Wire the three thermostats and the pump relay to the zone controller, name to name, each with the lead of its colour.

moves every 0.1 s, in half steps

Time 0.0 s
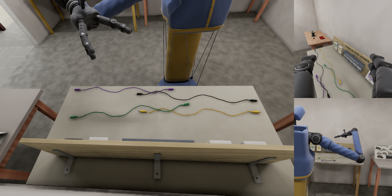C556 R461573367571535439436499424152t500408677i515590678m485590678e394612502

R503496504
B500500494
B500500479
B500500462
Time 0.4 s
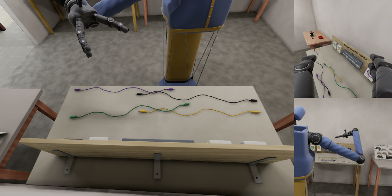C556 R454573372569535436432499426152t500408677i515590678m485590678e393612507

B500500452
B500500452
R504498500 B500500461
B500500478
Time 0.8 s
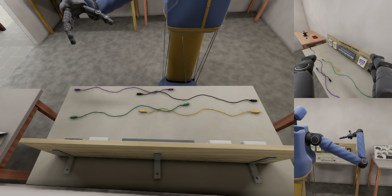C556 R436572390560535428424499435152t500408677i515590678m485590678e393612532

hold
hold
hold
hold
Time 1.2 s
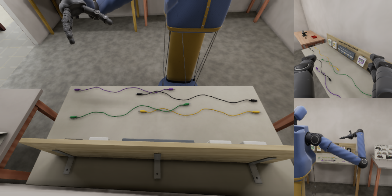C556 R436573390560535428423499436152t500408677i515590678m485590678e393612535

hold
R503496504
hold
hold
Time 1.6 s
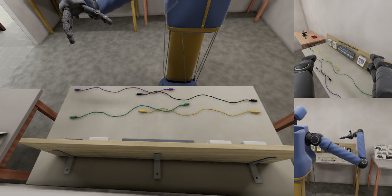C556 R436573390560535428423499436152t500408677i515590678m485590678e393612535

hold
hold
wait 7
R523506498494496508500t500506500i500494500m500494500
R548516492488492516500t500512500i500488500m500488500
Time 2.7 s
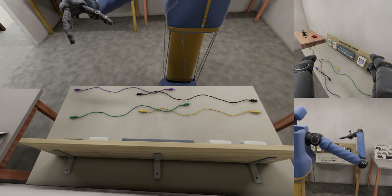C556 R437573390560535428424496435152t500409677i515589678m485589678e393612534

R569524487483490521500t500511500i500489500m500489500
R581530484479488525500t500510499i500490499m500490499
R587534482477486529500t500507499i500489499m500489499
R586532484477486529500t500506500i500489500m500489500
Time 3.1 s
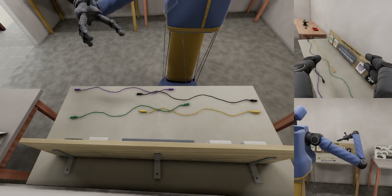C556 R453580386560536428433473431127t500424677i515574678m485574678e394615533

R586532484480486528500t500506500i500488500m500488500
R584532483480486528500t500507500i500487500m500487500e496494494
R584532483479486530500t500508500i500488500m500488500
R586534484479484530500t500508500i500488500m500488500
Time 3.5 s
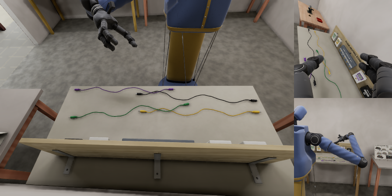C556 R471587382559537428449449431104t500432677i515559678m485559678e392612530

R584532483479484530500t500508500i500488500m500488500
R582530482481486531500t500509500i500488496m500488496
R581530484482486529500t500509500i500488490m500488490
R579528483482484527500t500510500i500487484m500487484e483462463
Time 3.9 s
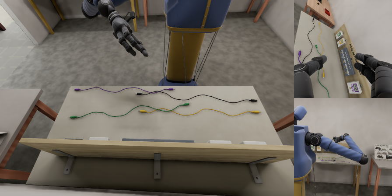C556 R489595378558540429470430435079t500442677i515543674m485543674e389605523

R570526485483486525500t500510500i500489486m500489486e487468463
R560522487487488522500t500511494i500489492m500489492e497496456
R556520490489488519500t500512489i500490497m500490497e516544445
R559520489488488521500t500512484i500489499m500489499e523558435
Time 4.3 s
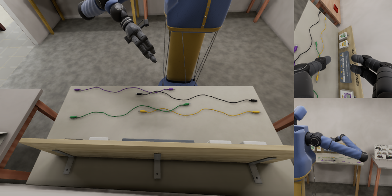C556 R502601375558542431489419442051t500456672i515529661m485529661e388605511

R564524487487486522500t500513487i500494499m500494499e525552430
R569524487487484527500t500510492i500495500m500495500e524544423
R574526485486484529500t500507497
R577528484486484529500t500505499i500498500m500498500
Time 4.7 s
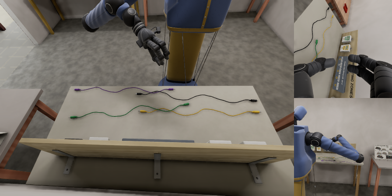C556 R517607372558546432511414451030t500469658i515522660m485522660e395616492

R577528484485482531500t500505500
R579528485485480531500t500503500
R579528485488480530500t500505499i500497499m500497499
R577528484488482530500t500503500i500499500m500499500
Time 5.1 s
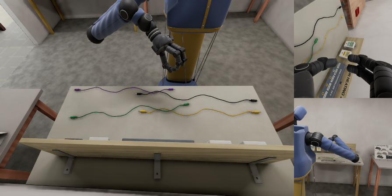C556 R534614368557551435537414465024t500474658i515521660m485521660e405625470

R577528484487480531500t500504499i500497499m500497499
R576526486488478530500t500502501i500501500m500501500e549504413
R574524485490478531500e530474415
R574526485490478531500t500500501e520450414
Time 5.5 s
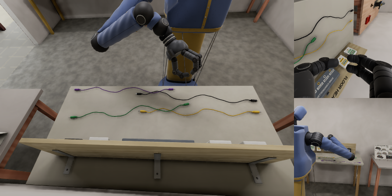C556 R550620364554557439560422481020t500478658i515520660m485520660e416625449

R574526485490478529500e527456417
R571526486490478529500e530458419
R571524486490476529500e537456420
R571524486491476527500e539448421
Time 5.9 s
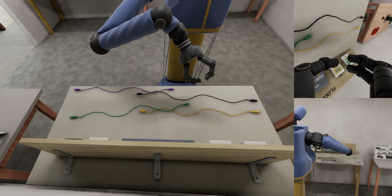C556 R565627361551564443577436499021t500477659i515521660m485521660e424615430

R572524484491474527500e536434422
R570524485493474528500e542436423
R569522487493474528500e556452427
R571522488494472526500e558446431
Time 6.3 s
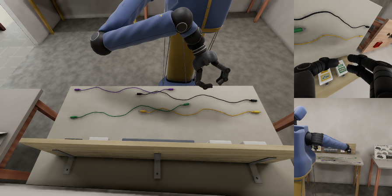C556 R580633357548570448587454518021t500477659i515521660m485521660e436603411

R569522487496472527500e556442431
R567522486497472525500e558432435
R567522486495472524500e562440441
R564520487495470524500e569460449
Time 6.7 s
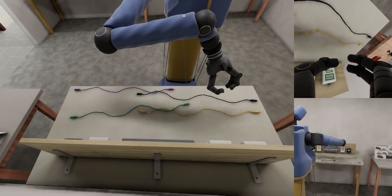C556 R593639354545577454588470536021t500477659i515521660m485521660e450589397

R564520487498470523500e568452451
R564520487499470524500e571438450
R562520486498470523500e576456457
R564520487498468521500e577478464
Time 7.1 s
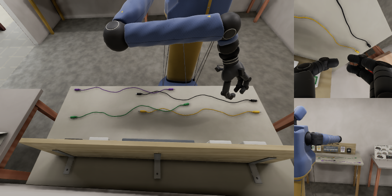C556 R608645351539584463580489559021t500477659i515521660m485521660e467578386

R562520488501468521500e574474467
R559520489501468521500e574444467
R557518488501468521500e579440470
R547512490501474516500e562464479
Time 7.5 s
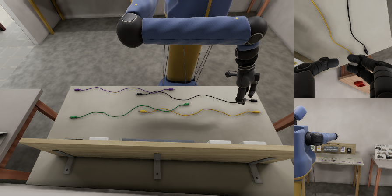C556 R621650348534590472564500577021t500477659i515521660m485521660e484568378

R524506496
hold
hold
hold
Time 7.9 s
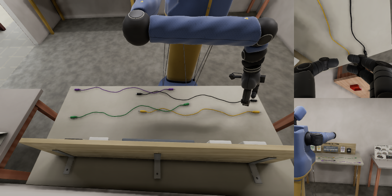C556 R623651347532591474560501580021t500477659i515521660m485521660e488566377

hold
R505500503
R507498504
hold
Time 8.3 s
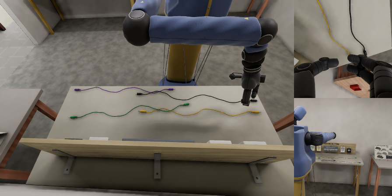C556 R624651347532591474560501580021t500477659i515521660m485521660e489566377

hold
hold
R524506496501484507500
R546516491504470515500
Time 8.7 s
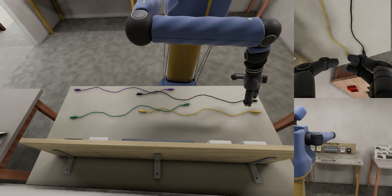C556 R627652347531592477553503585021t500477659i515521660m485521660e491566376

R557520488505466518500
R554518489505466518500
R550516489506466516500
R547514490506466514500
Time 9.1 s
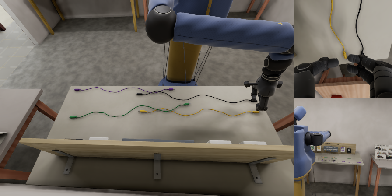C556 R638657344523597489529504596021t500477659i515521660m485521660e510563374

R545512491506466514500e589442495
R540512491507466512500e586440497
R530506493506472510500e566466501
R519506498504480506500e546480502
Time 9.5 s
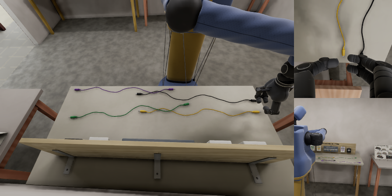C556 R645659343517599498508501600021t500477659i515521660m485521660e527553373

R509500500e523486502
R504494500500498500500
hold
hold
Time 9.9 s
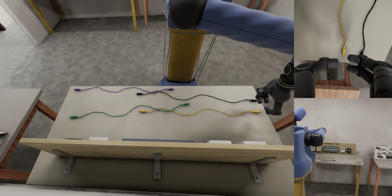C556 R646660342516599499503500600021t500477659i515521660m485521660e530551374

hold
hold
R496498503
hold
hold
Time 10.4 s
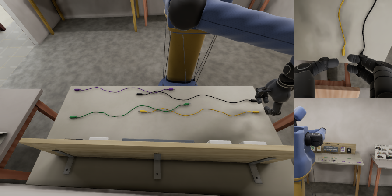C556 R645660343516599499504500600021t500477659i515521660m485521660e530551374

hold
R496524503
R494552504
R494568504499498502500
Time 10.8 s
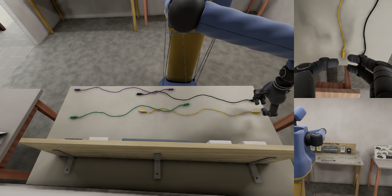C556 R645666343516599500504500600021t500477659i515521660m485521660e530554373

R494568504e510536498
R498558504500498500500
R501538503
R500528504
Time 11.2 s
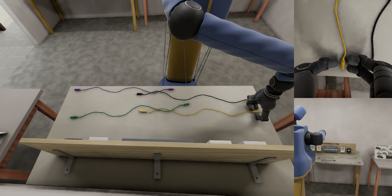C556 R644678343515599500502500600021t500477659i515521660m485521660e531561374

R500516500
R500512500i500501502
Ri500501503
Ri500501504
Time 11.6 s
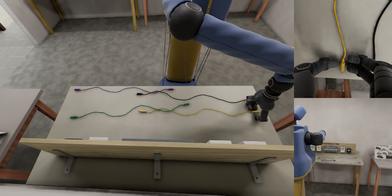C556 R644679343515599500502500600020t500478658i515521657m485521660e532562374

hold
Rt500503501i500499504m500496500
R499512502t500504501i500498503m500495500
Rt500504501
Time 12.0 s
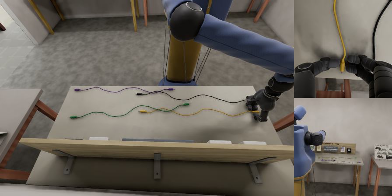C556 R644679343515599500502500600015t500481658i515520657m485517660e532562374

R500512500t500503501i500498503m500495500
Rt500502501i500498503m500495500
Rt500502501m500495500
Rt500498501i500503503m500499500
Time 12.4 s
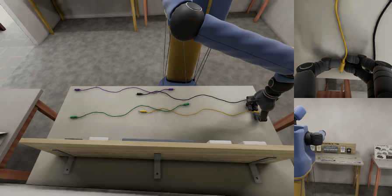C556 R644679343515599500503500600010t500483658i515518657m485513660e532562374

Rt500505497i500497500m500494497
Rt500513492i500490497m500488493
Rt500519487i500485494m500483489
Rt500519488i500485495m500483490
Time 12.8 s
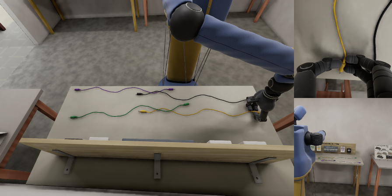C556 R644680343515599500502500600004t500486656i515514655m485512658e532562374

hold
Rt500519489m500482491
Ri500488496
R501506503
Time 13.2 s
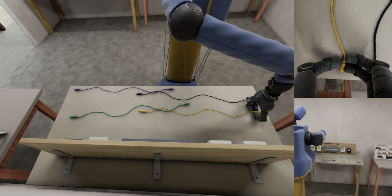C556 R644680343515599500502500600004t500486656i515513655m485512659e532562374

R501492503
R501472503500502500500
R501452503500514500500t500519488i500487495
R500442504498524499500t500517489i500489495m500483491
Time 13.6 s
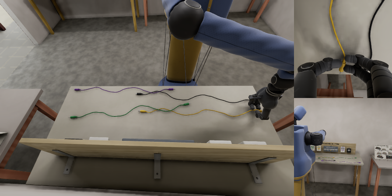C556 R644675343515599499507500600003t500487657i515513657m485512659e531560373

R500460504500518500500t500516491i500490496m500484493
Rt500518489i500488494m500482491
R502500501500500500500t500518488
Rt500516490i500490495m500484492
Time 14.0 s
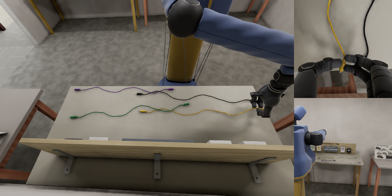C556 R644670343515599498515500599003t500487658i515513658m485512660e529558373

Rm500483492
hold
R496494503498502499500
R481486498493510496500
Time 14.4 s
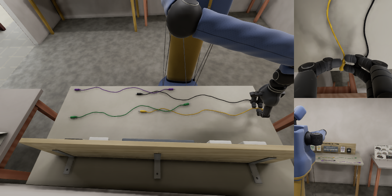C556 R643669343516599496516501599003t500486659i515512659m485512661e528558373

R466478492487520496500
R452474490483526494500
R447472490482528491500t500518488i500489494m500482490
R442474487482528491500
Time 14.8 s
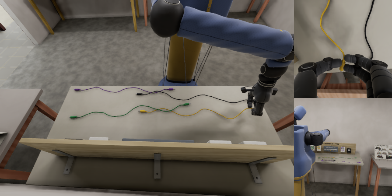C556 R632664340519596481535512593003t500486659i515512658m485512661e514556373

R440476486484528492500
R439478484485530490500t500519487i500489494m500481489e428496507
R437480483487532489500t500521485i500487493m500479488e429498510
R431484482490532488500t500522484i500486492m500478487e425502512
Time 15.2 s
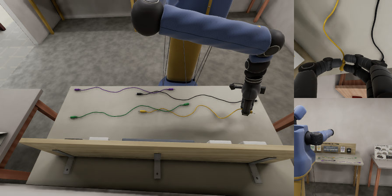C556 R618659335520592466557517580003t500486659i515511659m485512661e498555375

R427488480495532488500t500520486i500488493m500480488
R424492478498532490500t500518488i500490494m500481490
R426490477502532492500t500520486i500488493m500480489
R427496480506534492500t500522484i500486492m500478487
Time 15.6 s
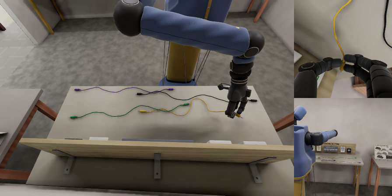C556 R601658330518590461576512564003t500486659i515511659m485512662e483556378

R428494478510534494500t500521485i500487492m500479487
R428494478512532497500t500518488i500490494m500481490e462496510
R431496477516530499500
R435494477520530501500
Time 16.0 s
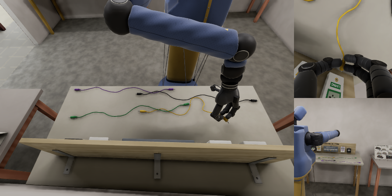C556 R585658325512594467589504545003t500486660i515511659m485512662e473556381

R438496476521530502500
R443498476521530503500t500520486i500489493m500480488
R446502474520528505500t500521485i500488492m500479487e522428495
R451508467520528505500t500520486i500489493m500480488e538420490
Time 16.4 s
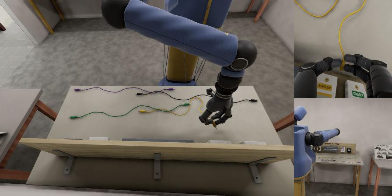C556 R574659320506598479596500527003t500486660i515511659m485512662e473550381

R460508463519526507500t500522485i500487492m500478487e543448490
R474522467513518504500t500520486i500488493m500479488e541478489
R487520472505508503500m500480488
R495510487t500522484i500487492m500478486
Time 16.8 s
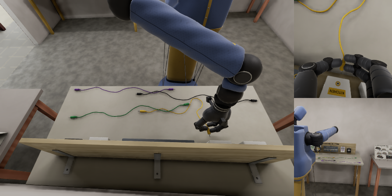C556 R567663312500599489599501513003t500486660i515511659m485512662e481542380

R501502498t500520486i500488493m500479488
R504496502499500502500t500518488i500490494m500481489
hold
hold
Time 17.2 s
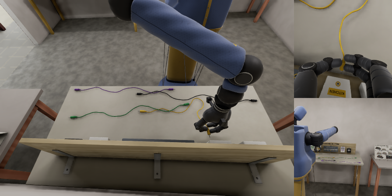C556 R567663312499599489599502513003t500486660i515511659m485512662e482543379

hold
hold
hold
hold
hold
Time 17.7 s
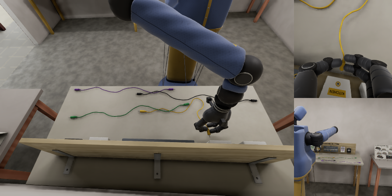C556 R567663312499599489599502513003t500486660i515511659m485512662e482543379

Rt500516489i500491495m500483490
Rt500518488i500490494m500482489
Rt500516490i500491495m500483491
Rt500518488i500490494m500482490
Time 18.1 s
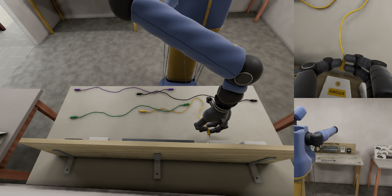C556 R567663312499599489599502513003t500486660i515511659m485512662e482543379

Rm500481489
R503496490t500517489i500491494m500482490
R501494470i500490494
R501494461500502500500t500518488i500489494m500481489
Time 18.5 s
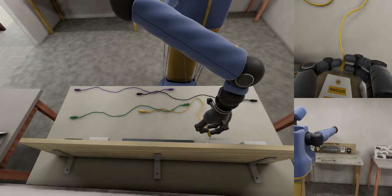C556 R567662309499599489599502513003t500486660i515511659m485512662e483543379

R503496466t500515490i500492495m500484491
R503496479t500513492i500494496m500486492
Rt500514491i500493496m500485492
R500496500t500513492i500494496
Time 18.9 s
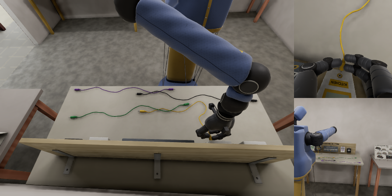C556 R567662304499599489599502513003t500486660i515512660m485512662e486544378

hold
Rm500486492
Ri500493496
hold
R504496502
hold
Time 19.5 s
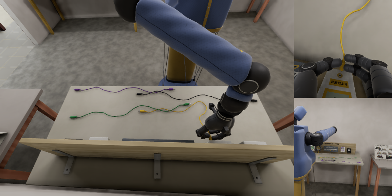C556 R567662303499599489599502513003t500486660i515512660m485512662e486544378

hold
hold
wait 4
R502498501496502500500
R504498502489504499500
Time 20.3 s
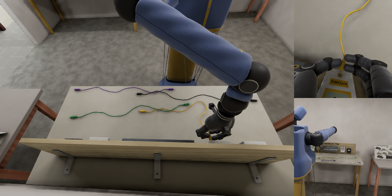C556 R567662303499599487599502512003t500486660i515512660m485512662e486544378

R504498502485506499500
R504498502483508498500
R503500504483506498500
R503500504487504498500
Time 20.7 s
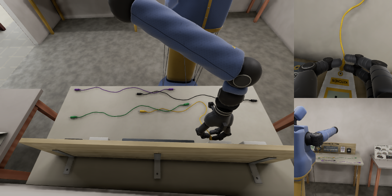C556 R568662303500597476600502507003t500486660i515512660m485512662e481544379

hold
hold
hold
hold
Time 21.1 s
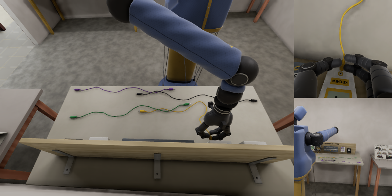C556 R568663303500596474600502506003t500486660i515512660m485512662e480544380

R502494496502502501500
R503494490504502502500e523494494
R503496490504502502500e521496494
R502496492e508506497
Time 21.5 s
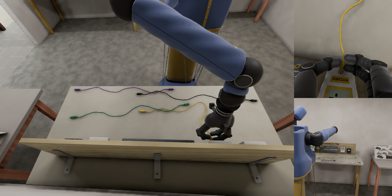C556 R568662301499597476600502505003t500486660i515512660m485512662e483543379

R501498494t500514491i500492496m500485492e506512496
R501498494t500513492i500493496e505506498
R501498494t500515490i500491495m500484491
Rt500517489i500489494m500482490
